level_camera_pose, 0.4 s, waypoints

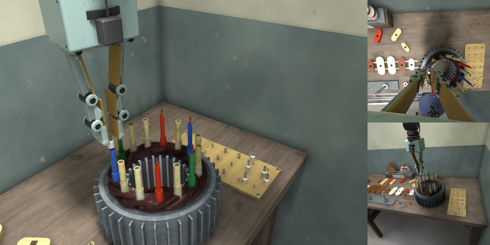R -141 309 488, 0 100 0, 74 0 68, 18. Camera 565, -1 52 85, 100 1 0
R465577372500600500574500568018

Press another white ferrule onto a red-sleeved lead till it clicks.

R471567375500600500573500568018
